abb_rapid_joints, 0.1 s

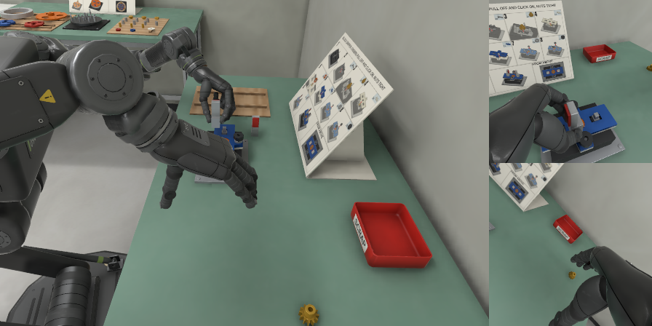R joints 12 118 13 120 101 -60 38, 420 -347 225, 0 0 -100, 100 0 0, 96, tips 15 -12 123, 21 106 124, 4 106 125, -13 107 122, -28 104 102. L joints 69 38 -48 112 68 -71 59, 503 39 125, -14 -55 -82, -97 25 -1, 17, tips 16 -29 124, 24 -61 126, 6 -61 125, -10 -43 56, -22 -42 51. Torso joints 213. Base. Camera 378 -688 557, 22 76 -62, 97 -24 4
T_ROB_R: MoveAbsJ [12.0,117.7,13.5,120.4,101.1,-60.3,38.5], vmax, fine, tool0;
T_ROB_R: g_MoveTo 96.0;
T_ROB_R: Set_thumb [14.9,-12.0,123.1];
T_ROB_R: Set_index [21.1,105.6,124.2];
T_ROB_R: Set_middle [3.9,106.3,125.3];
T_ROB_R: Set_ring [-12.5,106.7,121.6];
T_ROB_R: Set_little [-28.2,104.4,102.2];
T_ROB_L: MoveAbsJ [68.8,37.6,-47.6,111.5,67.6,-70.8,58.7], vmax, fine, tool0;
T_ROB_L: g_MoveTo 16.6;
T_ROB_L: Set_thumb [16.0,-29.2,124.4];
T_ROB_L: Set_index [23.9,-60.9,125.6];
T_ROB_L: Set_middle [5.9,-60.5,125.1];
T_ROB_L: Set_ring [-10.1,-42.7,55.9];
T_ROB_L: Set_little [-22.0,-42.0,50.5];
Set_torso [212.6];
Set_base [0.0,0.0,0.0];

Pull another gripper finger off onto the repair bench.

T_ROB_R: MoveAbsJ [12.0,117.7,13.4,120.4,101.1,-60.3,38.4], vmax, fine, tool0;
T_ROB_L: MoveAbsJ [65.2,46.6,-43.2,113.1,75.2,-68.9,51.6], vmax, fine, tool0;
T_ROB_L: g_MoveTo 1.4;
T_ROB_L: Set_thumb [18.3,-50.8,117.4];
T_ROB_L: Set_index [22.0,-49.9,121.6];
T_ROB_L: Set_middle [5.5,-51.0,120.7];
T_ROB_L: Set_ring [-10.6,-42.2,56.5];
T_ROB_L: Set_little [-21.4,-41.6,50.8];
Set_base [0.1,0.1,0.0];
